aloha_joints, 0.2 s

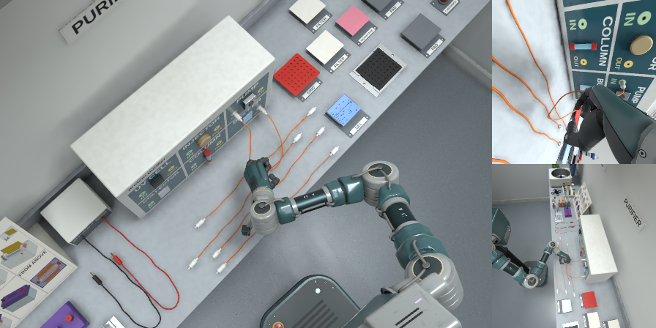R joints 45 29 -74 103 -5 -106 38, 533 -151 82, 5 -74 -67, 100 7 -1, 14, tips 17 26 107, 17 68 108, 6 44 74, -10 41 66, -22 39 59. Torso joints 796. Base. Camera 292 161 1483, 20 -19 -96, -66 -76 1
[0.790, 0.505, -1.284, 1.795, -0.092, -1.847, 0.655, 0.15, 0.017, 0.026, 0.107, 0.017, 0.068, 0.108, 0.006, 0.044, 0.074, -0.010, 0.041, 0.066, -0.022, 0.039, 0.059, 0.796, 0.000, 0.000, 0.000]

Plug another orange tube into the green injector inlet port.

[0.782, 0.658, -1.259, 1.847, -0.067, -1.767, 0.624, 0.15, 0.017, 0.026, 0.107, 0.017, 0.068, 0.108, 0.006, 0.043, 0.074, -0.010, 0.041, 0.066, -0.021, 0.039, 0.059, 0.795, 0.000, 0.000, 0.000]
